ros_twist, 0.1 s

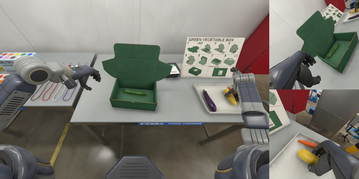R 527 -663 27, 21 1 -98, -4 -100 -1, 33, tips 15 21 124, 21 69 125, 4 68 125, -13 66 122, -27 66 109. L 463 207 213, 15 -9 -98, -84 52 -17, 45, tips 15 -17 124, 21 -77 125, 4 -76 125, -13 -77 121, -28 -79 110. Base. Head 0 50. Camera 110 -1 589, 64 0 -77, 0 -100 0

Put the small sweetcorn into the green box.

right_twist: {linear: {x: -0.001, y: -0.005, z: 0.031}, angular: {x: 0.00, y: 0.00, z: 0.00}}
right_gripper: {position: 0.017}
right_thumb: {thumb_x: 0.004, thumb_y: -0.009, thumb_z: -0.001}
right_index: {index_x: 0.000, index_y: 0.000, index_z: 0.000}
right_middle: {middle_x: 0.000, middle_y: 0.000, middle_z: 0.000}
right_ring: {ring_x: 0.000, ring_y: 0.000, ring_z: 0.000}
right_little: {little_x: 0.000, little_y: 0.000, little_z: 0.000}
left_twist: {linear: {x: 0.000, y: 0.000, z: 0.000}, angular: {x: 0.00, y: 0.00, z: 0.00}}
left_gripper: {position: 0.044}
left_thumb: {thumb_x: 0.000, thumb_y: 0.000, thumb_z: 0.000}
left_index: {index_x: 0.000, index_y: 0.000, index_z: 0.000}
left_middle: {middle_x: 0.000, middle_y: 0.000, middle_z: 0.000}
left_ring: {ring_x: 0.000, ring_y: 0.000, ring_z: 0.000}
left_little: {little_x: 0.000, little_y: 0.000, little_z: 0.000}
cmd_vel: {linear: {x: 0.000, y: 0.000}, angular: {z: 0.00}}
head: {pan: 0.00, tilt: 0.00}
